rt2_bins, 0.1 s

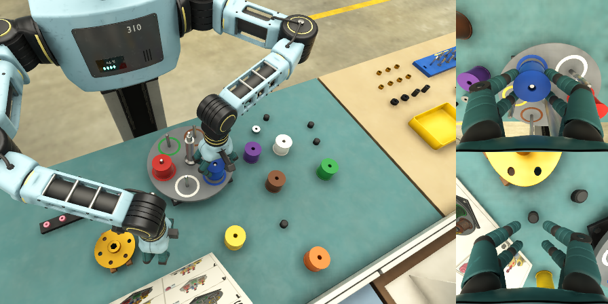R 544 -86 57, 0 0 -100, -87 50 0, 33, tips 19 -25 131, 19 24 131, -19 24 131, -19 -24 131. L 416 125 110, 1 0 -100, 0 -100 0, 38, tips 20 26 130, 19 -28 130, -19 -25 130, -19 26 130. Base. Camera 751 -51 783, -45 29 -84, 44 89 7

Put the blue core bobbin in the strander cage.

0 128 128 128 128 128 128 180 128 128 128 128 128 128 128 128 128 128 128 128 128 128 126 128 128 128 203 128 128 128 128 128 128 128 128 129 128 128 129 128 128 128
